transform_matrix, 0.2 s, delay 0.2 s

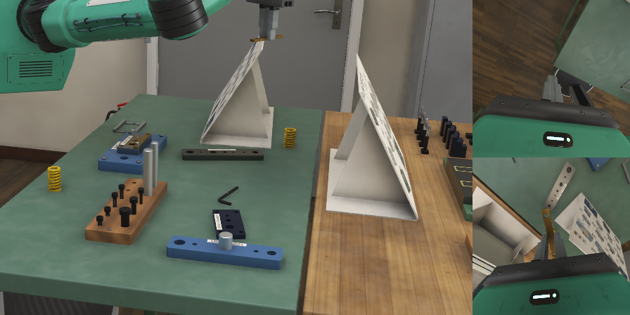R 556 -422 313, 0 1 -100, -39 92 1, 13. L 481 262 182, 0 0 -100, -30 -96 0, 0. Base. Camera -242 -1878 582, 42 84 -34, 90 -43 5
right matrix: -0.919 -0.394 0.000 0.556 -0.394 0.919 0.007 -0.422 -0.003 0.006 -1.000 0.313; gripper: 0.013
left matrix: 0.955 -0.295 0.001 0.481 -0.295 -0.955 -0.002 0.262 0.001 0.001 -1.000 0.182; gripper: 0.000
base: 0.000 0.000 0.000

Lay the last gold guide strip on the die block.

right matrix: -0.919 -0.395 0.001 0.556 -0.395 0.919 0.005 -0.422 -0.003 0.005 -1.000 0.314; gripper: 0.000
left matrix: 0.955 -0.295 0.002 0.481 -0.295 -0.955 -0.003 0.262 0.002 0.002 -1.000 0.182
base: -0.026 0.062 -0.200
